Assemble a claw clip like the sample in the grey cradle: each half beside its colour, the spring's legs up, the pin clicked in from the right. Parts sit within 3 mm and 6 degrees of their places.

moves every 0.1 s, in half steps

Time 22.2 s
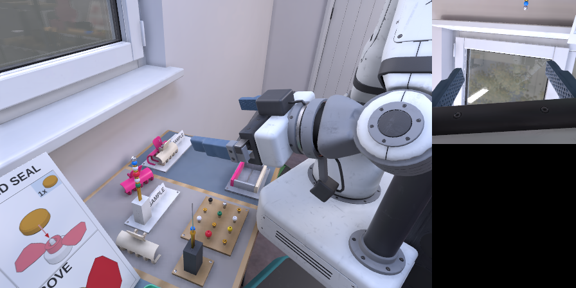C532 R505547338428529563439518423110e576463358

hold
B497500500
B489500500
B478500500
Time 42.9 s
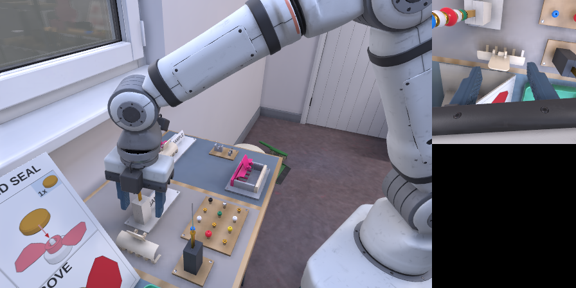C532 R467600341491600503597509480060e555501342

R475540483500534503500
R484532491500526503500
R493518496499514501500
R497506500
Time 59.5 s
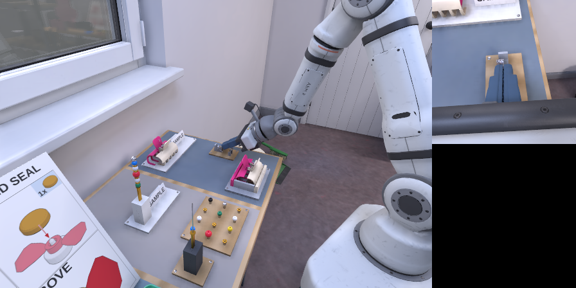C532 R511620440425558532538498593000e577502390

R500448500
R500456500
R499472501
hold
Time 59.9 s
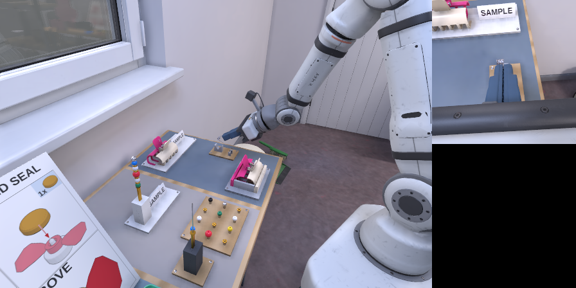C532 R511612440425558532538498593000e581498383

hold
hold
R504494490494498492500
R508490480488496483500
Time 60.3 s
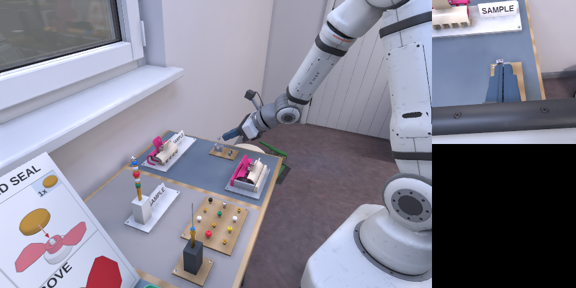C532 R512612439427562529537499593000e582497382

R510486477486496479500
R510488477486496479500
R509488481488496478500
R508486480489496479500
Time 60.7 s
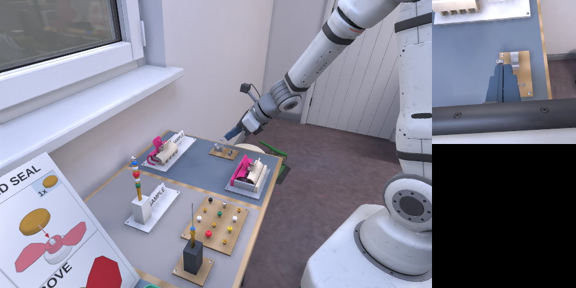C532 R514609435436574521534502594000e585494375

R508490480489498482500
R506490481491498483500
R506492481492498485500
R506490481494498483500
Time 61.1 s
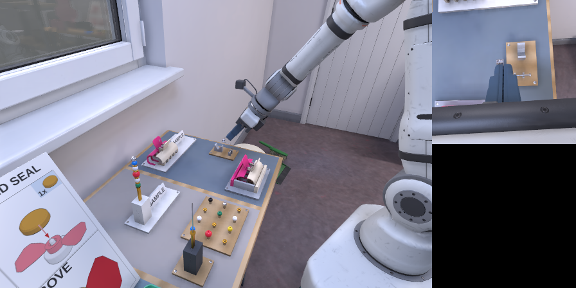C532 R515607431445582516533504594000e587492371

R506490481492500482500
R508490483492500479500
R509492481492500479500
R508490480492500476500
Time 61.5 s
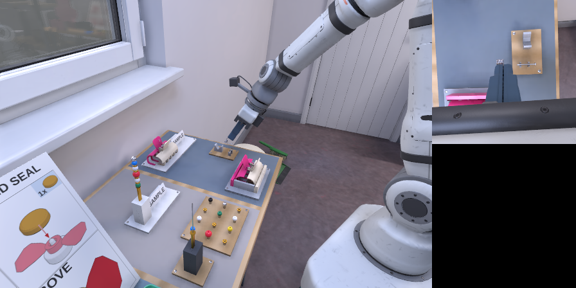C532 R516605427457590511534504594000e587491368

R509488476490500472500
R508486474487500467500
R512486473487502464500
R513486471487502461500
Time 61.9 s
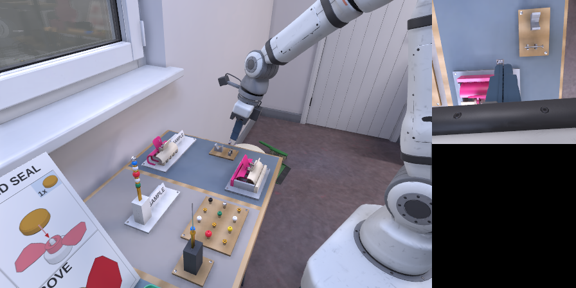C532 R518603421479598504535504593000e585491366

R513486471487500461500
R512486473486500459500
R510488474486500459500
R509490473487500461500
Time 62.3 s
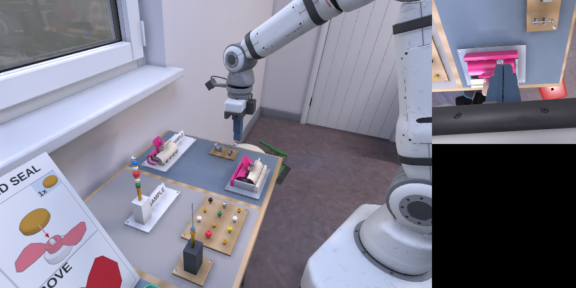C532 R521600416507600494536503593000e579493368

R509496473487500461500
R509498476487502461500
R508502477484502461500
R509504478486500462500
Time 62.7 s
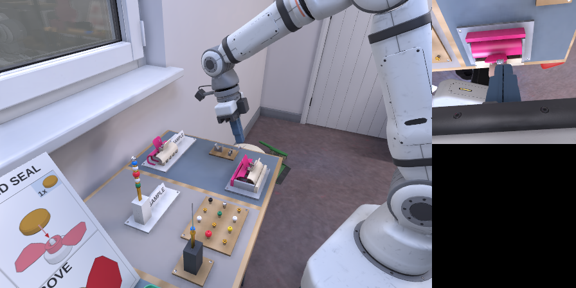C532 R522600411533593485538502593000e570498372

R508506480487500467500
R506504484492500473500
R504502493495500485500
hold
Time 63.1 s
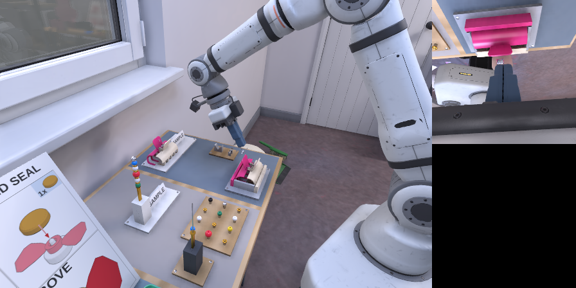C532 R523601408548586480538500593000e562503375

hold
hold
R519510491500500503500
R538520483
